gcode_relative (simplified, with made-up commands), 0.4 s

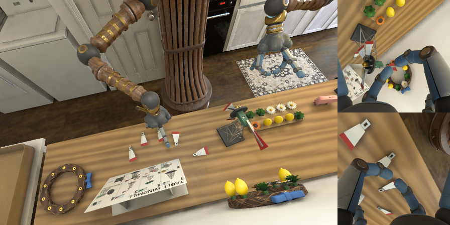R 653 -341 891, -1 0 -100, -18 98 0, 12, tips 0 -16 163, 146 0 158, 0 16 163, -144 0 160. L 649 237 1151, 64 -1 -77, -2 100 -3, 13, tips 0 16 163, 146 0 157, 0 -16 163, -146 0 158. Base. Camera 1043 -287 1754, -47 2 -88, 20 97 -9

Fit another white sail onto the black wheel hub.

T1 G91 G1 X-1.3 Y-16.2 Z-24.9 A-0.3 B1.7 C0.1 S12.2
T2 G91 G1 X0.1 Y-0.4 Z0.0 A0.0 B0.0 C0.0 S12.1
